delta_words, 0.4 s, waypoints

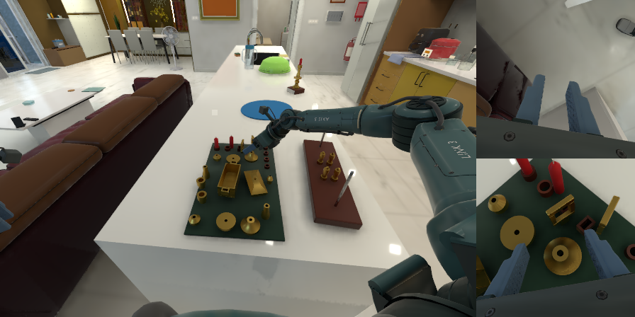R 53 419 611, -55 74 38, 58 1 81, 67. L -522 366 243, -1 100 -1, 59 0 -80, 27. Base. Head -22 38. Camera 487, 0 62 79, 100 0 0

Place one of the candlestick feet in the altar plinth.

R right 2 down 43 tipaway 1 L right 0 tipaway 0 B500500500
